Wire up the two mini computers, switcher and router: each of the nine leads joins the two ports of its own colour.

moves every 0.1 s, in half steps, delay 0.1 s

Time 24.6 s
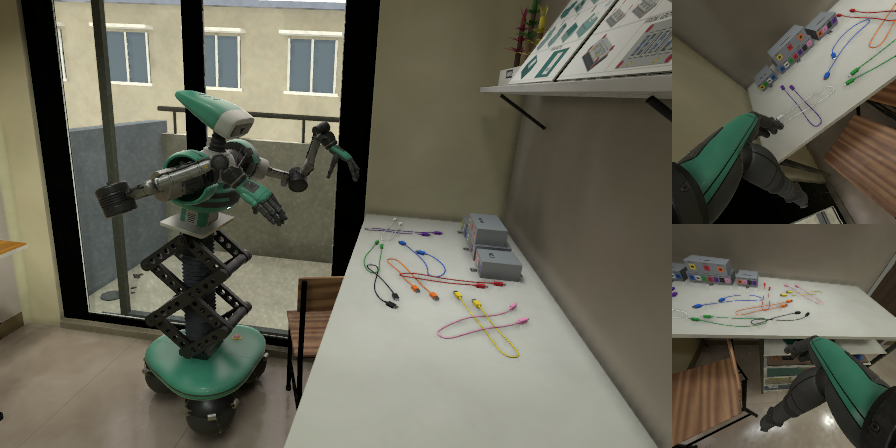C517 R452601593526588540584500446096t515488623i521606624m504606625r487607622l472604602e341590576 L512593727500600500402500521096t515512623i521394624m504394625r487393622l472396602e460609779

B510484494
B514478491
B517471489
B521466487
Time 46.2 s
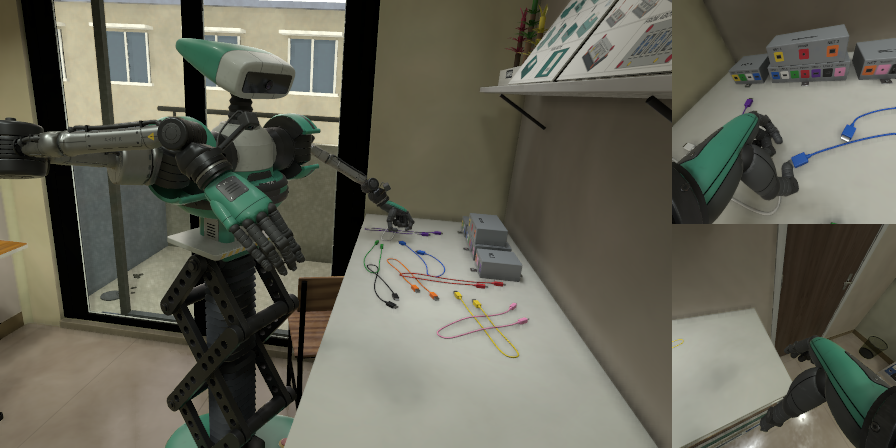C517 R479563418538588528561500420096t515488623i521606624m504606625r487607622l472604602e364535442 L570634667516591463407501462019t517477606i517430608m506457574r490460566l478461560e468550663

hold
L504518490499498501500
L506538481
L506542479500496500500
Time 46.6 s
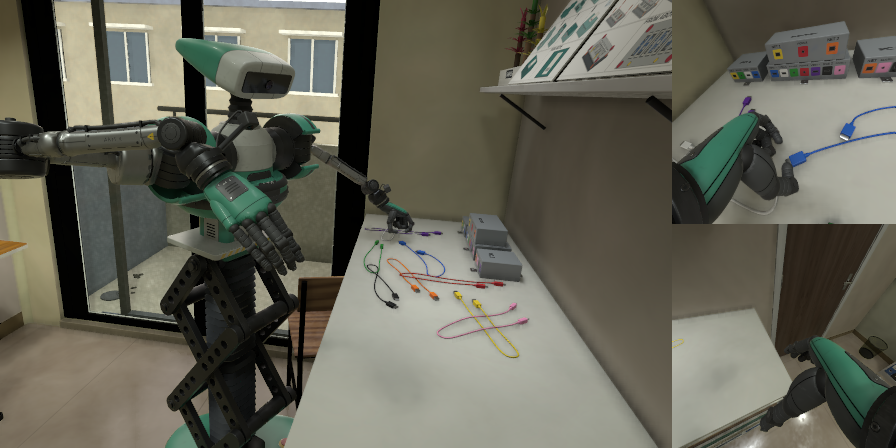C517 R479563418538588528561500420096t515488623i521606624m504606625r487607622l472604602e364535442 L571637666516591462408500461019t517477606i517430608m506457574r490460566l478461560e469549663

L505536483
L504528487500496500500
L504522490
L501516493
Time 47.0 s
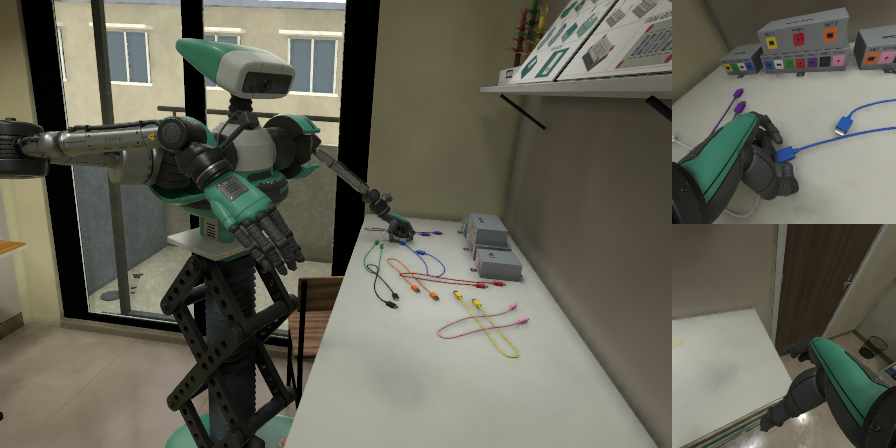C517 R479563418538588528561500420096t515488623i521606624m504606625r487607622l472604602e364535442 L572644662517591462409500459019t517477606i517430608m506457574r490460566l478461560e474551663

L501508496
L501504499
hold
hold
L500502500t500498500i500502500
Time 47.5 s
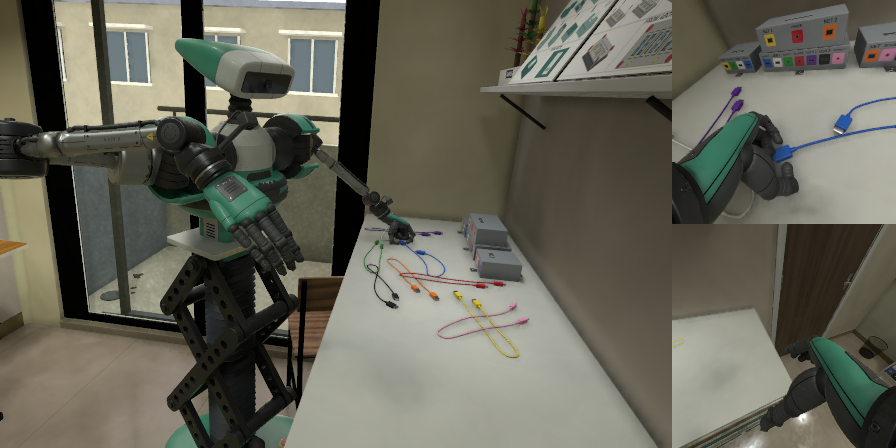C517 R479563418538588528561500420096t515488623i521606624m504606625r487607622l472604602e364535442 L572645662517591463409500459018t517477606i517430607m506457574r490460566l478461560e476551663

L500500500t500495500i500505500
hold
Li500505500
Li500505500
Lt500498500
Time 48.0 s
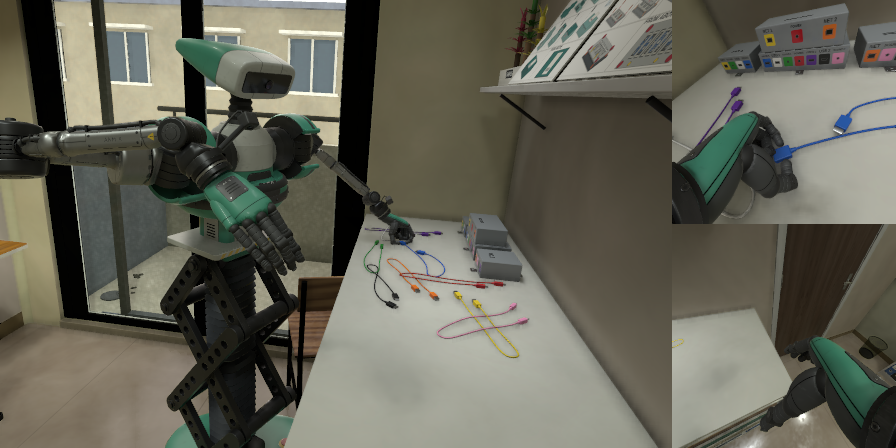C517 R479563418538588528561500420096t515488623i521606624m504606625r487607622l472604602e364535442 L572645662517591463409500459011t517472606i518435608m506457574r490460566l478461560e476551663

Lt500497500i500502500
Lt500496500
Lt500501500i500501500
L500498500t500498499i501504498m500500498r500500499l501500499
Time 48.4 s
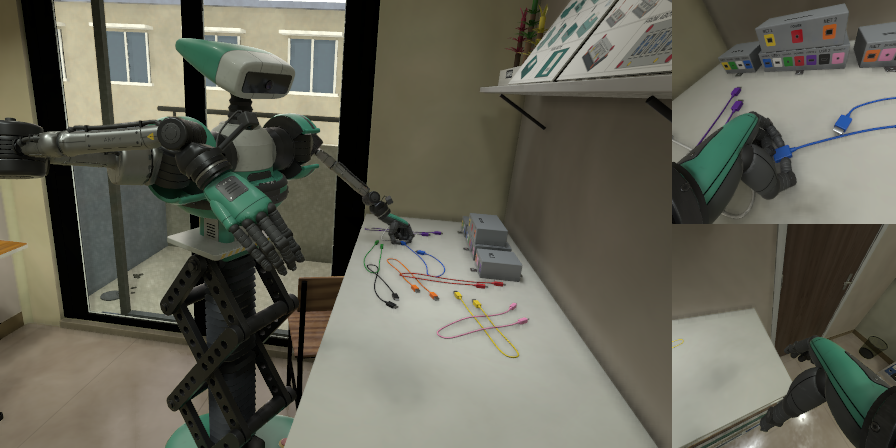C517 R479563418538588528561500420096t515488623i521606624m504606625r487607622l472604602e364535442 L572645662517591463409500459007t517469606i518438608m506457574r490460566l478461560e476551663

L500492500t500495498i501507497m500500497r500500497l501500497
L501482499t501495498m500500497
L499462499500504500500t500499499i500503499m500500497r500500497l501500497
L496440499500506500500i500502499m500500497r500500497
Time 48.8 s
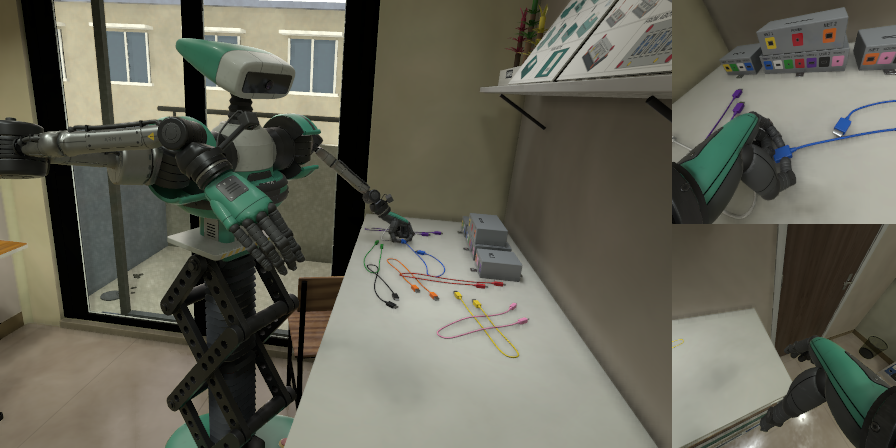C517 R479563418538588528561500420096t515488623i521606624m504606625r487607622l472604602e364535442 L572642662517591463409500459006t518469606i518439608m506457571r491460563l479461557e476549663

L495416493500506500500m500500497l500500498
L497400486500506500500m500500497r499499498l500499498
L497394483499506499500r499499498
L495392482497506494500i501504498m500499498l500499499
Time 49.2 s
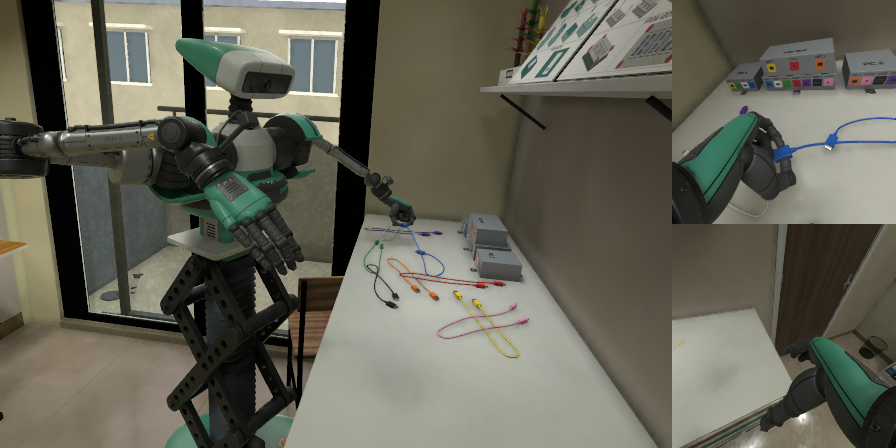C517 R479563418538588528561500420096t515488623i521606624m504606625r487607622l472604602e364535442 L572623660515591462407501463006t518469606i518439608m506456567r490459560l479460554e470540663

L495392482498506490500t500498499m500499498r500499498l500499498
L495392482498506487500m500499498r500499498
L495392479497506486500t500497499i501505498m500499498r500499498l500499498
L493398478497506486500r500499498
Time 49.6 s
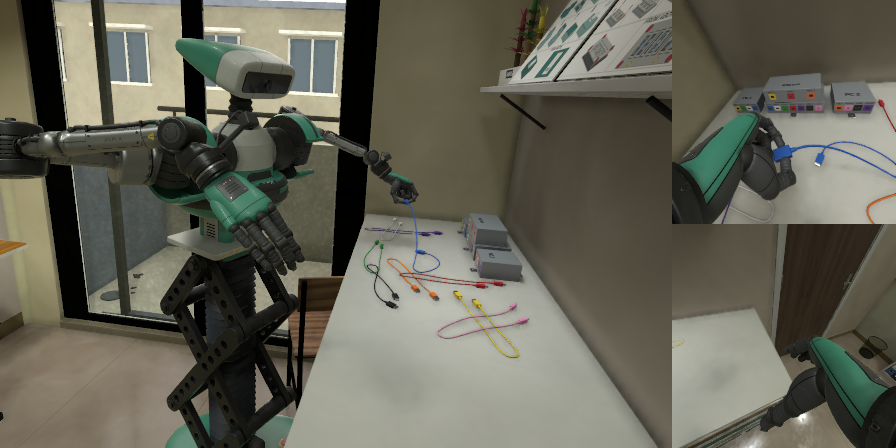C517 R479563418538588528561500420096t515488623i521606624m504606625r487607622l472604602e364535442 L571600656521590461406507467006t518468606i518439608m506455564r490458558l479459552e460533661

L495422482497506489500t500498499m500500499
L498446485497504492500t500499499i500504498r500499499
L500458489498502493500
L498458487498504493500t500500499i500503498e484522499
